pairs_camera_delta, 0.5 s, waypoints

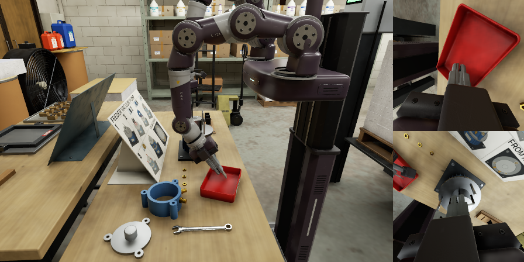R -42 -97 998, 0 92 40, -73 -27 63, 3. L 82 142 863, 59 77 27, -81 54 24, 3. Base. Camera 534, -1 -92 -40

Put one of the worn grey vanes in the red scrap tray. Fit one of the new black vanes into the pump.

R: position x=+0 y=+10 z=+5 rotation rx=+0.0 ry=+0.0 rz=+0.0 grip=-3 | L: position x=+0 y=+4 z=+2 rotation rx=+0.0 ry=-0.1 rz=+0.2 grip=-3 | base forward=+0 left=+0 turn_left=+0.0
